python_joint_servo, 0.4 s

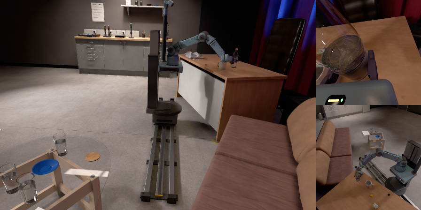R joints 34 59 10 77 80 67 24, 766 -192 922, 83 53 -18, 54 -84 0, 59. Torso joints 472. Base. Camera 33 -2514 1290, -5 92 -38, 100 7 3
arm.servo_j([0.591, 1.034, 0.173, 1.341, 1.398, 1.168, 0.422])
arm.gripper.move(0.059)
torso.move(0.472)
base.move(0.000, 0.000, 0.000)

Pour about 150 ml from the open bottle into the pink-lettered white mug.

arm.servo_j([0.591, 0.986, 0.191, 1.427, 1.384, 1.185, 0.385])
arm.gripper.move(0.056)
